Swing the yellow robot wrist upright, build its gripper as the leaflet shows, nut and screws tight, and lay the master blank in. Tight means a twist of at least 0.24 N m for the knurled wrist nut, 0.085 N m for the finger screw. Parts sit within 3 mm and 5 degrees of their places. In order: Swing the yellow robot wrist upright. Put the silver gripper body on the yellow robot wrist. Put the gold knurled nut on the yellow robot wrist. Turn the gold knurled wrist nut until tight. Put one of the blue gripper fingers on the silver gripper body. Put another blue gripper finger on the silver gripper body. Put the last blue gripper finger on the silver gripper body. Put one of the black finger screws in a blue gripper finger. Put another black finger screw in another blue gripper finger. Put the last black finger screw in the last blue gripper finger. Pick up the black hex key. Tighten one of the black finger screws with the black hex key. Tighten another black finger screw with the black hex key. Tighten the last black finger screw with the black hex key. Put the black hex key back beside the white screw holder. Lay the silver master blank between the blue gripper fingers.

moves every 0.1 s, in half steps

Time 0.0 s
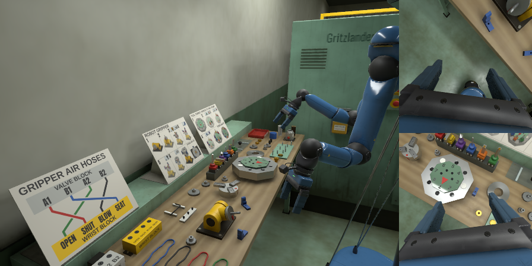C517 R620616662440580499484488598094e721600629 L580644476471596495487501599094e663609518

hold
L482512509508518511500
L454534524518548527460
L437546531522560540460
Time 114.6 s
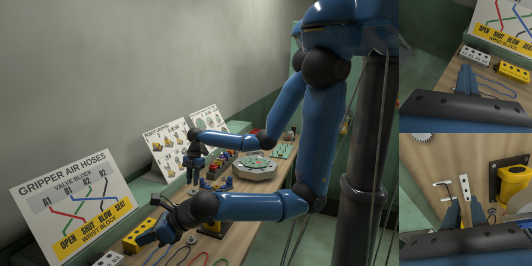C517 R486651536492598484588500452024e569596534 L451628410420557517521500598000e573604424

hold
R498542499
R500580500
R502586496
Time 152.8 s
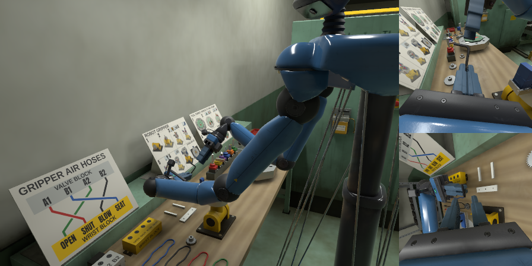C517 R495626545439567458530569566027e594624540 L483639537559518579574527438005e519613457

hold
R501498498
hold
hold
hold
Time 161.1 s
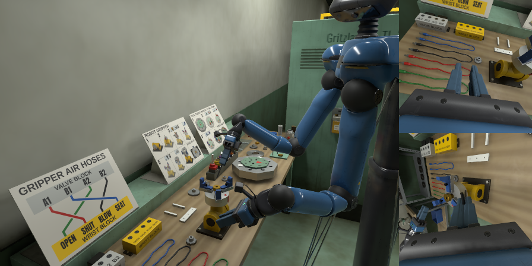C517 R520627539462577449520561577004e616620570 L511638445426557535543500590020e621629462

R453434433523502472500
R448438435525504472500
R449442438527506473500
R454452441530506473500
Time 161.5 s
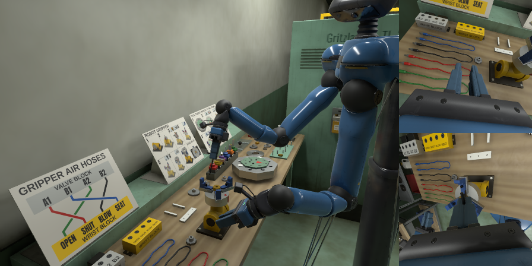C517 R508614525478592466533539586004e592602559 L511639445426557535543500590020e621629462

R457462444534508473500
R466480451535508475500
R482500461533508479500
R491514469531508482500
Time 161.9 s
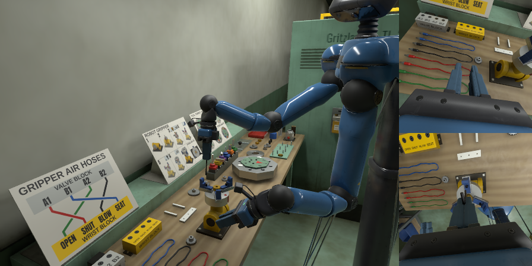C517 R502611515496600492543509590004e578579545 L511639445426557535543500590020e621629462

R497512479524508488500
R500504491512504495500
hold
hold
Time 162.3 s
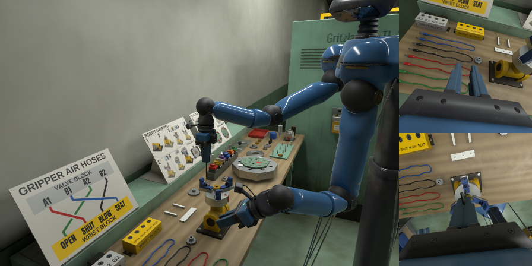C517 R502612513500600501546500589004e576571540 L511639445426557535543500590020e621629462

hold
hold
R497524501498500499500
R497544501
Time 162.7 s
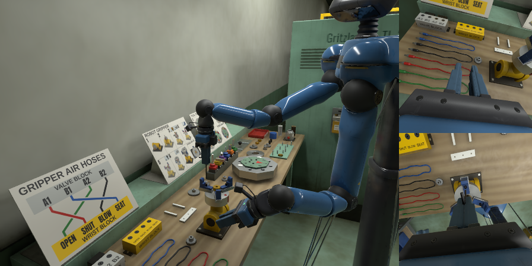C517 R502616513500600500546500589004e576571540 L511639445426557535543500590020e621629462

R499540502
R499524502
R499514502
R500510500
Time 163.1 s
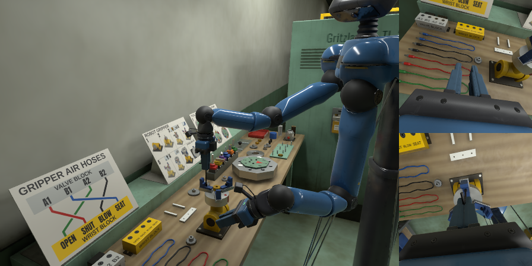C517 R501621513500600500546500589004e576573541 L511639445426557535543500590020e621629462

R501508498
R500508500
R500506500
hold
hold
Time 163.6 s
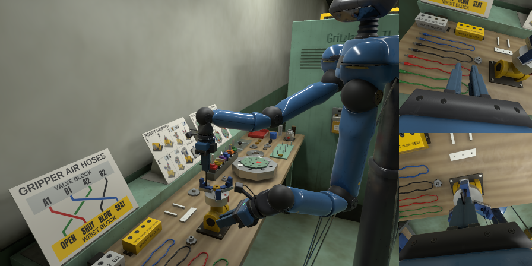C517 R502622513500600500546500589004e576573541 L511639445426557535543500590020e621628462

R500502500500548500500
R500502500501596498500
R500502500501614498500
R502502501500616500500
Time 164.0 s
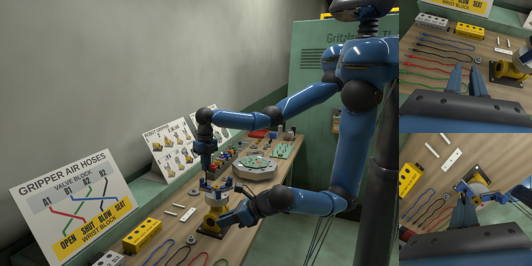C517 R502622513500600500592500540004e576572540 L511639445426557535543500590020e621629462

R502502501500616500500
R502502501501614498500
R500502500501614498500
R500502500500616500500
